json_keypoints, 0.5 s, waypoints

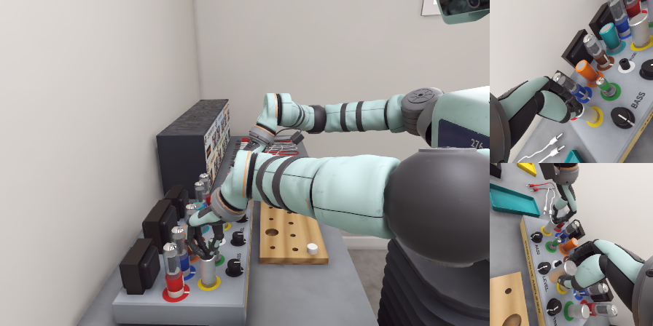R 531 -89 182, 1 0 -100, 82 57 0, 24, tips 13 22 104, 17 59 105, 4 58 105. L 603 82 130, 1 -1 -100, -96 28 -1, 0, tips 13 -35 103, 17 -46 104, 3 -47 104. Base. Camera 498 578 494, 5 -94 -35, -100 -4 -3
{"right": {"points": [529.9, -88.5, 301.6, 512.6, -101.3, 181.5, 548.6, -76.1, 181.7], "thumb": [13.3, 21.8, 104.5], "index": [17.4, 59.0, 105.4], "middle": [3.6, 57.6, 105.0]}, "left": {"points": [601.2, 83.1, 250.2, 593.0, 84.7, 130.1, 612.2, 79.1, 130.4], "thumb": [12.8, -34.7, 102.8], "index": [17.3, -45.9, 104.1], "middle": [3.3, -47.1, 104.0]}, "base": [0.0, 0.0, 0.000]}

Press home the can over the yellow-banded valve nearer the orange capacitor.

{"right": {"points": [533.7, -88.4, 300.4, 522.5, -96.9, 180.4, 545.8, -80.6, 180.5], "thumb": [13.8, 27.0, 103.3], "index": [17.2, 55.1, 104.9], "middle": [3.8, 55.2, 104.4]}, "left": {"points": [603.7, 83.6, 248.4, 584.7, 88.9, 128.3, 623.4, 77.5, 128.4], "thumb": [12.1, -20.7, 106.7], "index": [18.3, -53.4, 106.6], "middle": [3.4, -53.5, 106.7]}}
